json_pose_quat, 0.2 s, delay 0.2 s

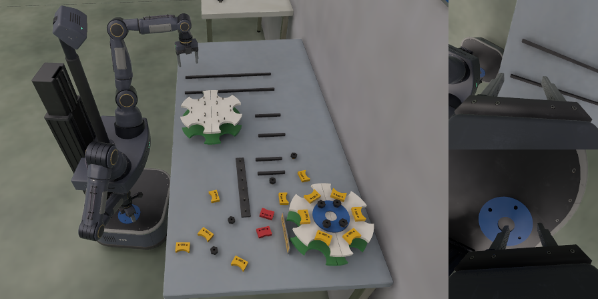R 54 -150 287, 0 0 -100, 67 -74 0, 59. L 363 386 972, 0 0 -100, 92 39 0, 81. Base. Camera 699 -1181 2036, -7 67 -74, 100 8 -1
{"right": {"position": [0.054, -0.150, 0.287], "rotation": [0.000, -0.933, -0.361, -0.002], "gripper": 0.059}, "left": {"position": [0.363, 0.386, 0.972], "rotation": [0.002, -0.552, -0.834, -0.002], "gripper": 0.081}, "base": [0.000, 0.000, 0.000]}

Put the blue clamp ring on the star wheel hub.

{"right": {"position": [0.055, -0.150, 0.268], "rotation": [0.000, -0.933, -0.359, -0.002]}, "left": {"position": [0.364, 0.386, 0.972]}}
